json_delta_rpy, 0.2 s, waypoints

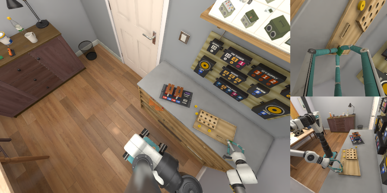R 507 -477 41, 70 16 -70, 69 10 71, 19, tips 0 -11 196, 18 4 198, -18 5 198. Base. Camera 46 26 1045, 31 26 -91, 63 -77 -1

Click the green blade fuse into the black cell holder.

{"arm": {"position": {"x": -0.1, "y": 0.1, "z": 3.6}, "rotation": {"roll": -0.1, "pitch": 0.0, "yaw": -0.1}, "grip": 0.02, "thumb": {"thumb_x": 0.0, "thumb_y": -0.2, "thumb_z": -0.1}, "index": {"index_x": -13.5, "index_y": -2.4, "index_z": -3.9}, "middle": {"middle_x": 13.2, "middle_y": -2.3, "middle_z": -4.0}}, "base": {"forward": 0.0, "left": -0.1, "turn_left": 0.0}}
